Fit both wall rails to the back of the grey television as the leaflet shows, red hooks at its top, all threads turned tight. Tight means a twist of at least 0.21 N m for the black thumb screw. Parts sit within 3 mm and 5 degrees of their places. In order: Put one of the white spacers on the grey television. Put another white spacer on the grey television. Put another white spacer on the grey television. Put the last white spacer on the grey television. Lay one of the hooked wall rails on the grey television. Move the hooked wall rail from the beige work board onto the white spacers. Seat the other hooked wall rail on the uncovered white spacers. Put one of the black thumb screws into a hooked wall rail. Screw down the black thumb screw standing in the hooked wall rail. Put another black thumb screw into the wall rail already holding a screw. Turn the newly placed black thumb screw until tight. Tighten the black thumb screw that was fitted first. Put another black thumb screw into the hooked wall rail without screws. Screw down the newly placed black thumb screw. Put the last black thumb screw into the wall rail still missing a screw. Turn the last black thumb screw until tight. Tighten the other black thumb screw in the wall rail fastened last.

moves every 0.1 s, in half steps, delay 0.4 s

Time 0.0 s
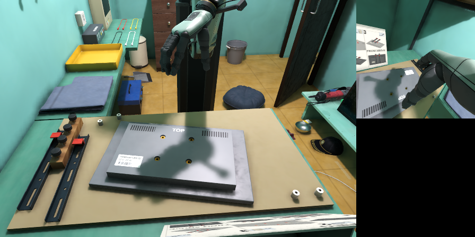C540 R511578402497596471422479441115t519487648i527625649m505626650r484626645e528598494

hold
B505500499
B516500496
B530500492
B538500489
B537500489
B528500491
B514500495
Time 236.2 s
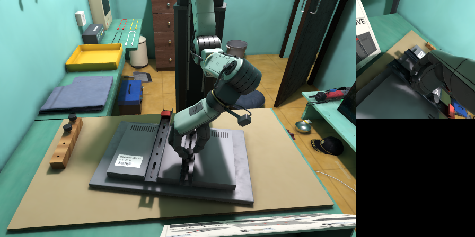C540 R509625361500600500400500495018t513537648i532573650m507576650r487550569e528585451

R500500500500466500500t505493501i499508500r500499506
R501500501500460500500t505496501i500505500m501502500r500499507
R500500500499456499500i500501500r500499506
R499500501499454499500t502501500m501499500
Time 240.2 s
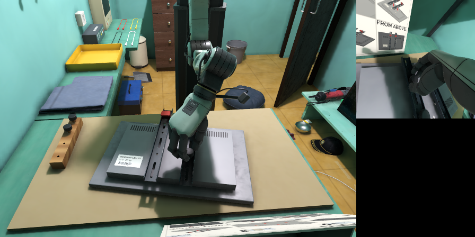C540 R509625362500600500427500432027t519533648i531579650m508579650r487548579e523594467

R500500500500528500500t501505499i499498500m500497499
R501502499500554500500t502519494i498493497m500491496r500500497
R501502499500566500500t504531489i497487495m499485494r500500496
R501500499500568500500t506535486i497484494m499483492
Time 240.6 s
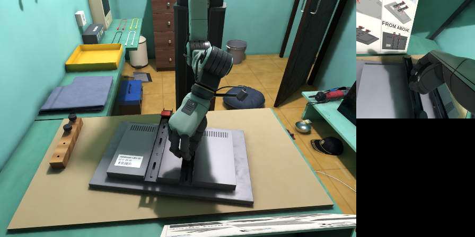C540 R509625362500600500430500429020t519536649i531575650m508575650r487548579e523595468

R500500500501568501500t508531488i498487495m499484493r500500497
R499498501501566501500t511533487i498486495m499482492r500500497
R500498503500542500500m499481491r500500497
Rt516532487r500501497
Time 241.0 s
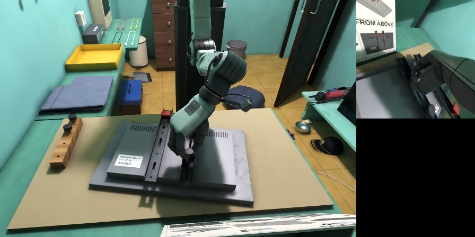C540 R510625362501600499408500462017t515539648i531573649m508575650r487548576e525592462

R499498504501504499500t517532487r500501497
hold
R499498501t514526491i497490496m499484493r500500498
R500498500500498500500t505510498i498495499m499494498r500500501
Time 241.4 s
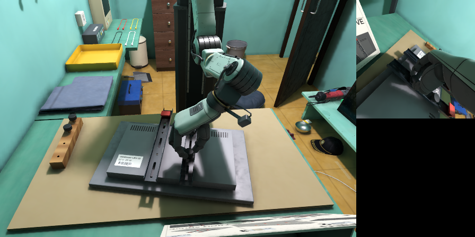C540 R510626361500600499400500498014t510540647i532571649m508576650r487548573e529585451

R500498500500494500500t499500500i500499500m500501500
R500498500500492500500t499500500i500500499m500501500
R500500500500490500500t500500499i500500499m500501500
R500500500500486500500t500500499m500501500
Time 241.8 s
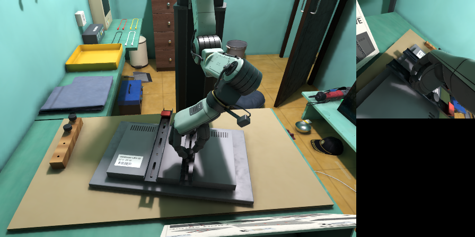C540 R510625362500600500400500498015t512540647i533572649m509575650r487549570e528584450

R500498500500484500500t500498499i500502500m500503500
R500494500500478500500t502493500i500507500m500507499r500499502
R499490501500472500500t506491501i499511501m500508500r500499505
R496484502500466500500t507494501i498507501m500504500r500499506
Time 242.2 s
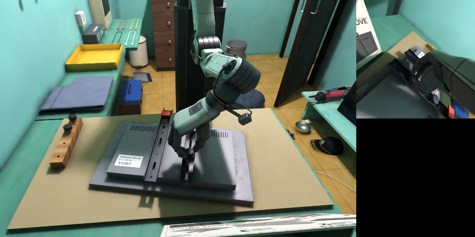C540 R509625362500600500400500491019t511537647i533574649m508577650r487549571e528585452

R492482503500460500500t505497501r500500505
R476482508499460499500t503499501r500500503
R456488517500464497500r500500502
R433494526500472500500
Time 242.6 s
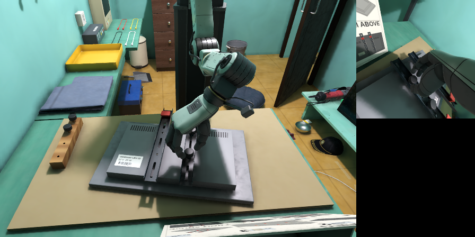C540 R509624362500600500404500472035t515530648i532583649m508584650r487548575e527588456

R418500531500478500500
R408504533500482500500
R404504535500482500500
R406504536500482500500
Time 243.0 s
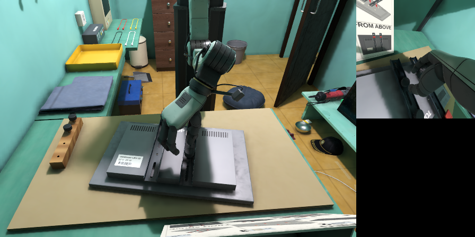C540 R502620364500600500416500446037t519528649i531584650m508584650r487548579e523593464

R406504536499484501500
R404506535499484501500
R404504535500482500500
R406504536500482500500
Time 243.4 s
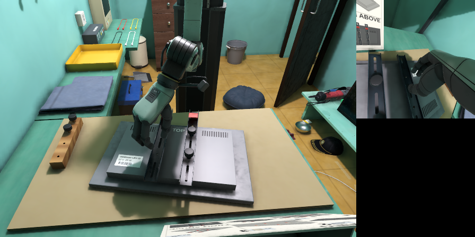C540 R482621372501600500425501434037t519528649i531584650m508584650r487548579e515596472

R404504535499484501500
R406504536500484500500
R406504536500482500500
R404504535500482503500
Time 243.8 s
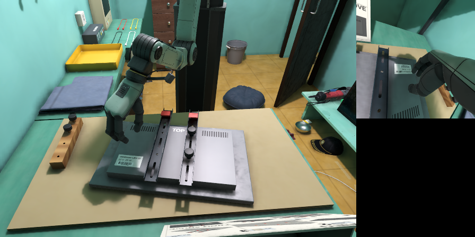C540 R460622379501600500435501424037t519528649i531584650m508584650r487548579e508598478

R406504533500484503500
R407504535500484500500
R404504535500482500500
R404504535500482500500
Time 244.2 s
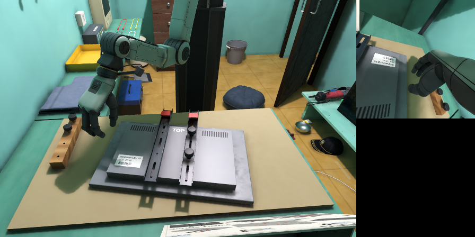C540 R439623387501600500446500416037t519528649i531584650m508584650r487548579e499597480

R406502536500482500500
R414502533499484501500
R424502528499488501500
R446502521501490501500
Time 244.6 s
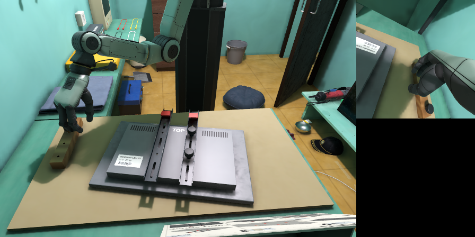C540 R418624394501600500458500409037t519528649i531584650m508584650r487548579e488594479

R467500513501494501500
R485500505
hold
R500498500499500501500
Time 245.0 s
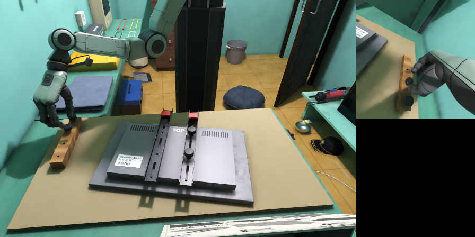C540 R399625401501600500468500405037t519528649i531584650m508584650r487548579e475588478

hold
R501500499
R510506495
R518512492
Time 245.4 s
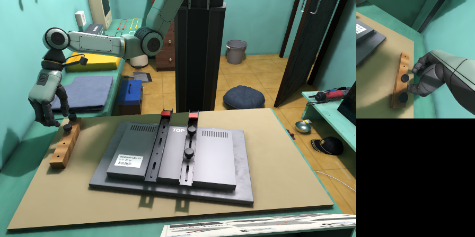C540 R396625402500600500470500405037t519528649i531584650m508584650r487548579e471585478

R522518493
R522520493500502500500
R515522495
R505522497t501502500m500499500
